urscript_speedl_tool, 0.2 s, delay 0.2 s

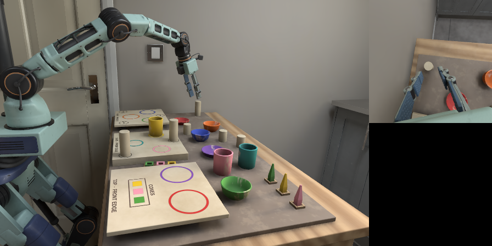R 58 229 1252, 29 93 21, 59 0 -81, 49. Base. Camera 366, 1 30 95, 100 -2 0

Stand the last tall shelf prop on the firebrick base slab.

speedl(in_tool([0.000, 0.001, 0.002, 0.00, 0.00, 0.00]), a=5)
rq_move(165)
set_base([0.000, 0.000, 0.00])
